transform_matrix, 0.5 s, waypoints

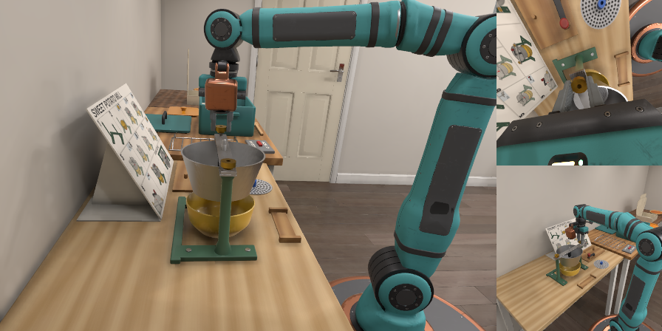R 549 -126 219, -1 0 -100, -100 7 1, 27. Camera 575 724 425, -11 -93 -34, -99 9 8
matrix: -0.070 -0.998 -0.006 0.549 -0.998 0.070 -0.002 -0.126 0.002 0.005 -1.000 0.219; gripper: 0.027

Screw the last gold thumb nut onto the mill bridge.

matrix: -0.709 -0.705 0.004 0.549 -0.705 0.709 0.002 -0.126 -0.004 -0.001 -1.000 0.212; gripper: 0.000
